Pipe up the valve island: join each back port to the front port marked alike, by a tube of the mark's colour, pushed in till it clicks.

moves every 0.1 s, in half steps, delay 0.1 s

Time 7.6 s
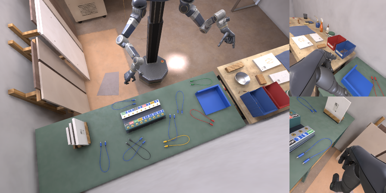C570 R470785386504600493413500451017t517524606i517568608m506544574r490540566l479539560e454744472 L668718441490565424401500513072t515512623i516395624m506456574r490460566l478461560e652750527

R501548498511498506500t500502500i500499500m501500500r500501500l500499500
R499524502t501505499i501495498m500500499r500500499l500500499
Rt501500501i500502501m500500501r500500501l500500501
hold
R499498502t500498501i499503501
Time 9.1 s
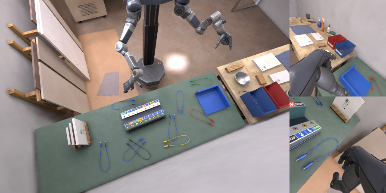C570 R464795368500600499417500445014t517526607i517567608m506544575r490540566l478539560e445745449 L658718435495565424400500507072t515512623i516395624m506456574r490460566l478461560e635750519

B529450524
B531447525
B532444526
B533442527
B535439528
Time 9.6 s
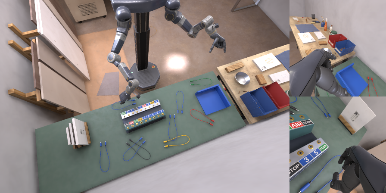C570 R458795340500600499422500437014t517526607i517567608m506544575r490540566l478539560e430745418 L645718425502565424400499497072t515512623i516395624m506456574r490460566l478461560e613750506

B536438529
B535439529
B535440529
B534441528
B533444527
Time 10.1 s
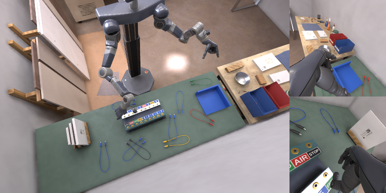C570 R453795309501600500429500429014t517526607i517567608m506544575r490540566l478539560e419745388 L629717413510565424401500487072t515512623i516395624m506456574r490460566l478461560e594749492

B531447525
B529450524
B527453522
B525457520
B522462518
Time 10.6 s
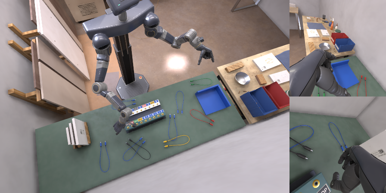C570 R453795280500600500436500423014t517526607i517567608m506544575r490540566l478539560e410745355 L619718400517565426403500477072t515512623i516395624m506456574r490460566l478461560e574749476

B518467516
B515473513
B511477511
B506483508
L465484509498500496500 B502490504
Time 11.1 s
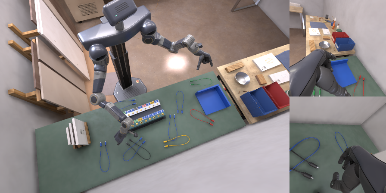C570 R457795262499600500441499419014t517526607i517567608m506544575r490540566l478539560e405746336 L617720391521565427404498472072t515512623i516395624m506456574r490460566l478461560e564750466

hold
hold
R502498510
hold
R496504502501500501500
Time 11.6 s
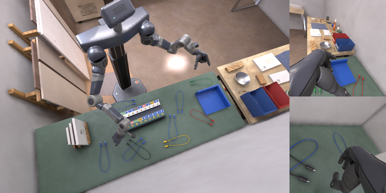C570 R454794262500600499441500419014t517526607i517567608m506544575r490540566l478539560e401747335 L612718393522564427404500471072t515512623i516395624m506456574r490460566l478461560e561750466

R490506499
hold
L491496498
hold
hold
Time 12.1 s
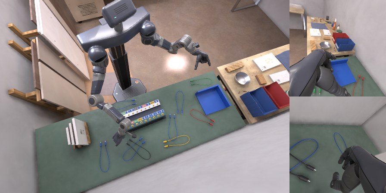C570 R454795261500600500441500419014t517526607i517567608m506544575r490540566l478539560e401747335 L612718392522564427404500471072t515512623i516395624m506456574r490460566l478461560e562750465

R500506500 L493502505
R508516494500498500500
R521534486
R529552480500496500500
R530562482
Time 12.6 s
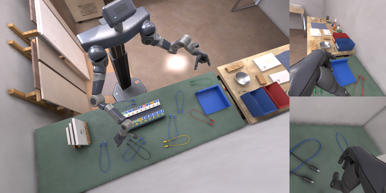C570 R458800259500600500442500419014t517526607i517567608m506544575r490540566l478539560e408747334 L612718392522564427404500471072t515512623i516395624m506456574r490460566l478461560e562751465

R528558487499494499500
R518542495499494499500
R506526503 L494496503
R502510507
R505498510500496497500
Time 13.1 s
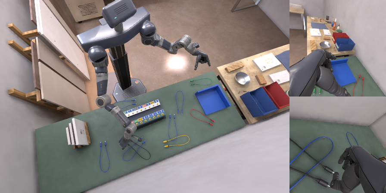C570 R463812255499600500444500417014t517526607i517567608m506544575r490540566l478539560e417747335 L612718392522564427404500471072t515512623i516395624m506456574r490460566l478461560e562751465

hold
hold
hold
hold
R510494507
hold
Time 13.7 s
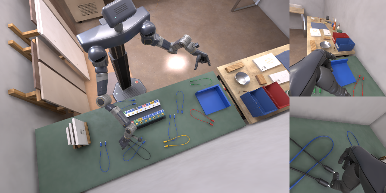C570 R463812255500600501444500417014t517526607i517567608m506544575r490540566l478539560e417747335 L612718392522564427404500471072t515512623i516395624m506456574r490460566l478461560e562751465

R510492509
R510492509497494497500
hold
hold
R503496508500490497500
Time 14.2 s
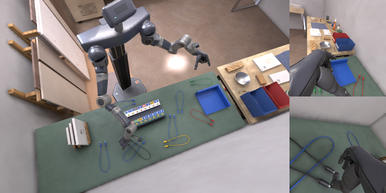C570 R463813255500600500444500417014t517526607i517567608m506544575r490540566l478539560e417747335 L612718392522564427404500471072t515512623i516395624m506456574r490460566l478461560e562751466

R499500507500480497500
R490504505499472499500
R487506505499466499500
R488508508500464500500e510494495
R486512506500464500500
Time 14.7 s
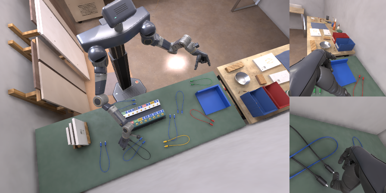C570 R462814255500600500467500405014t517526607i517567608m506544575r490540566l478539560e408751337 L612718392522564427404500471072t515512623i516395624m506456574r490460566l478461560e562751465

R486518503500470500500
R487524505500478500500
R490530505501488499500
R493536505501496499500
R499530504
